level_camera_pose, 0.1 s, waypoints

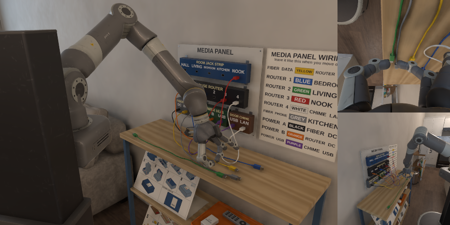R 170 532 917, 29 94 -19, 67 -5 74, 15, tips 0 -20 158, 30 124 157, 0 18 160, -30 124 157. Base. Camera 582, -1 33 95, 100 3 0
R543633479529594481567495574015t500500500i500500500m500500500r500500500 B500500500

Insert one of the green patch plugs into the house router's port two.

R544637478529594481567495574016r500500501
